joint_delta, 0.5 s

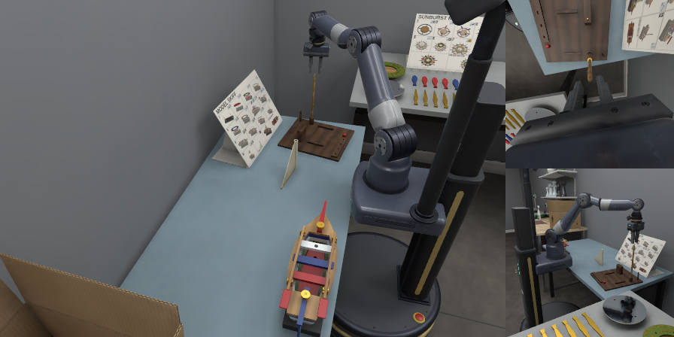R joints 56 50 38 0 91 32, 398 -493 1045, 0 0 -100, 100 4 0, 28. Torso joints 478. Base. Camera 234 1110 1788, 23 -74 -64, -97 -26 -4

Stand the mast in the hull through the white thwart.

R499517562498426497500 B500500500
